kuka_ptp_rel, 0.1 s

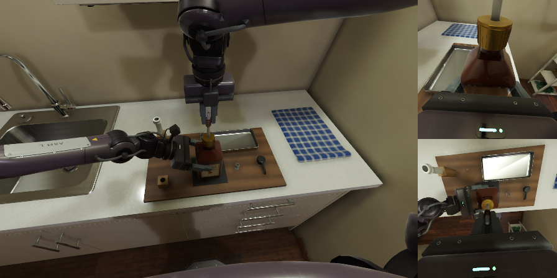R joints 135 15 -118 95 -71 41 166, 478 -50 286, 0 1 -100, 0 -100 -1, 15. L joints 86 41 -117 99 -5 25 67, 479 -43 103, 0 -89 -45, -100 0 0, 88. Torso joints 814. Base. Camera 134 -9 611, 64 -8 -76, -12 -99 0

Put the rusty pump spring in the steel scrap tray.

R: PTP_REL {A1 2.64, A2 -1.14, A3 -0.92, A4 -1.96, A5 -1.07, A6 3.33, A7 -2.00}
R: GRIP(9.8)
L: GRIP(76.0)
